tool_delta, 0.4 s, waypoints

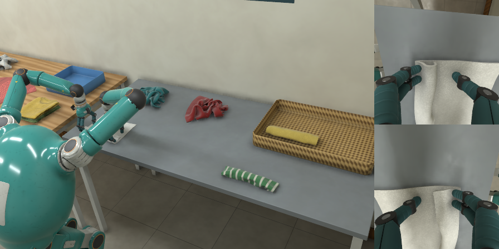R -482 1130 1612, 1 100 4, -50 4 -86, 60, tips 0 -39 146, 12 38 146, -12 38 146. L -654 1131 1712, 3 100 3, 49 -4 87, 60, tips 0 39 146, 12 -37 146, -12 -38 146. Base. Camera 1153, -5 56 82, 100 10 0

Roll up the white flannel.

R500503504500500500492t500505499i500496500m500496500 L500498503500501500492t500495500i500504500m500504500 B500500500
